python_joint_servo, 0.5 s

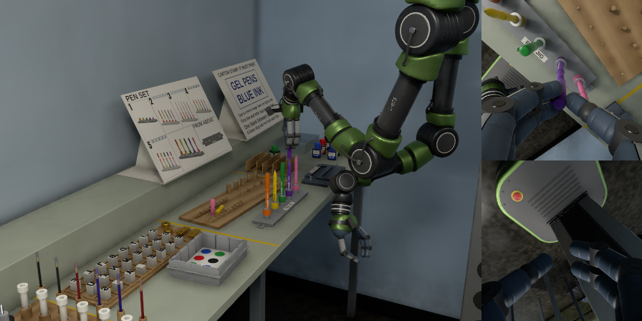R joints -41 -5 81 29 -63 161, 250 43 735, -50 -6 -86, -44 -84 32, 17, tips 0 -18 145, 12 16 147, -12 16 147. L joints -25 16 113 16 -91 160, 517 -14 1053, 0 0 -100, 64 -77 0, 4, tips 0 12 145, 12 -8 146, -12 -9 147. Torso joints 703. Base. Camera -111 1621 1545, 42 -86 -30, -90 -44 0
right.servo_j([-0.722, -0.083, 1.417, 0.505, -1.103, 2.814])
right.gripper.move(0.017)
right.move_thumb(0.000, -0.018, 0.145)
right.move_index(0.012, 0.016, 0.147)
right.move_middle(-0.012, 0.016, 0.147)
left.servo_j([-0.435, 0.274, 1.968, 0.278, -1.591, 2.795])
left.gripper.move(0.004)
left.move_thumb(0.000, 0.012, 0.145)
left.move_index(0.012, -0.008, 0.146)
left.move_middle(-0.012, -0.009, 0.147)
torso.move(0.703)
base.move(0.000, 0.000, 0.000)

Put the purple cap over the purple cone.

right.move_middle(-0.012, 0.016, 0.146)
left.servo_j([-0.444, 0.253, 1.908, 0.268, -1.544, 2.774])
left.gripper.move(0.000)
left.move_thumb(0.000, 0.010, 0.144)
left.move_index(0.012, -0.006, 0.146)
left.move_middle(-0.012, -0.007, 0.146)
